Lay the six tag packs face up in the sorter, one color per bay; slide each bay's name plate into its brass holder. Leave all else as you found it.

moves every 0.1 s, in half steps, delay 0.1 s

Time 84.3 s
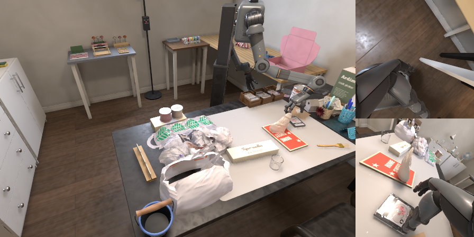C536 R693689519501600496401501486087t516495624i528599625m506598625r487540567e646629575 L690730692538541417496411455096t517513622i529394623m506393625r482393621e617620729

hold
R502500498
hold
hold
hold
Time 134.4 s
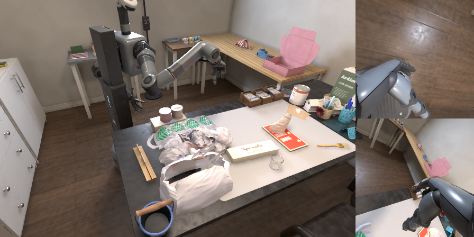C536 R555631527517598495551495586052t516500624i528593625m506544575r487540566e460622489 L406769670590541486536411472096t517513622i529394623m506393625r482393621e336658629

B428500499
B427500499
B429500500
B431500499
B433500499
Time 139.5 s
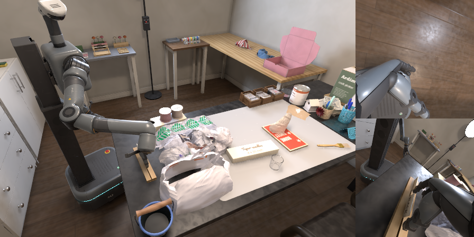C536 R454694429504600503470499595052t516500624i528593625m506544575r487540566e381629431 L329769610590541485536411472096t517513622i529394623m506393625r482393621e258658569

R499514503
R500510500
R500504500
hold
hold
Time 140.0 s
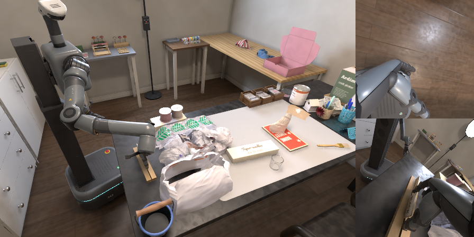C536 R453696430504600503470499595052t516500624i528593625m506544575r487540566e381630431 L329769610590541485536411472096t517513622i529394623m506393625r482393621e258658569

hold
hold
hold
R499500498
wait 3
R500498504t500503499i499494500
R498498507
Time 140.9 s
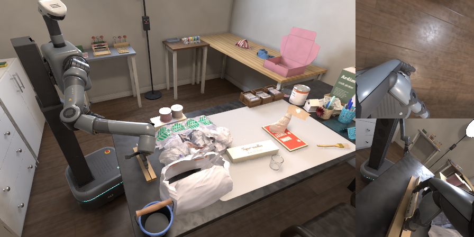C536 R453696430504600503470499595052t516500624i528593625m506544575r487540566e381630431 L329769610590541485536411472096t517513622i529394623m506393625r482393621e258658569

Rt500504500i499494500
Rt500505500i499496500
Ri500496500m500500499r500500499
Rt500502500i500498500m500500501r500500501
Rt501502500i500496500m500500499r500500499
R500498500m500500498r500500498
R500492500t501503500i500496500m500500497
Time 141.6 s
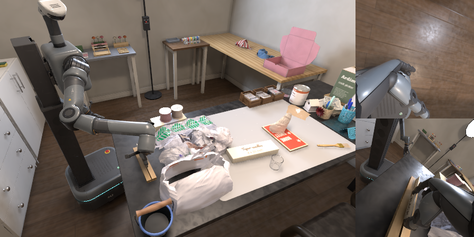C536 R453696430504600503470499595044t516505623i527586625m506544575r487540566e380630431 L329769610590541485536411472096t517513622i529394623m506393625r482393621e258658569

R500484500t500504500m500500497r500500497
R500468500
R501448502i500496500m500500498
R501418504
R504398509500504500500e486464486
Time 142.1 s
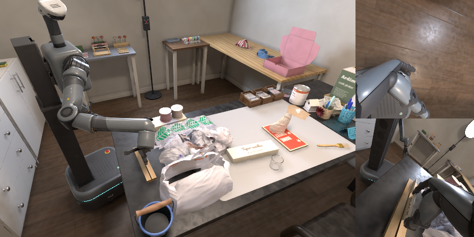C536 R453689430505600503470499595043t516505623i527586625m506544571r487540563e379628430 L329769610590541485536411472096t517513622i529394623m506393625r482393621e258658569

R510404537502518493500e470476488
R518424566503534486500
R525440589506546481500
R530448602507554478500
R532454608506558476500e448550522
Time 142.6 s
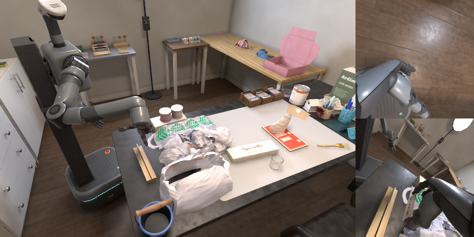C536 R457666443514599502491499600043t516505623i527585625m506544570r487540563e370625428 L329769610590541485536411472096t517513622i529394623m506393625r482393621e258658569

R532456608506558476500e459556526
R530456604506554476500e470540522
R529460596505548479500
R521468573504536483500
R513480546504524488500
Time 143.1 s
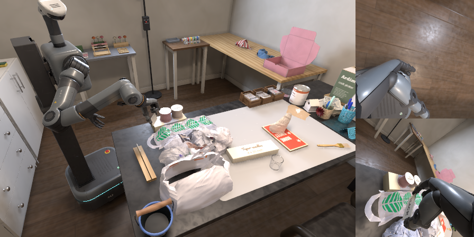C536 R466654470532595494540492591043t516505623i527585625m506544570r487540563e360634433 L329769610590541485536411472096t517513622i529394623m506393625r482393621e258658569

R508492521
hold
hold
hold
hold
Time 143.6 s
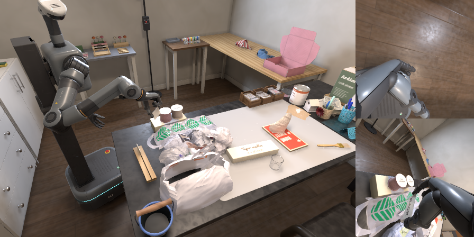C536 R468651476536593492549488586043t516505623i527585625m506544570r487540563e360636433 L329769610590541485536411472096t517513622i529394623m506393625r482393621e258658569

hold
B501500500
B506500500
B512500500
B519500500
B525500500
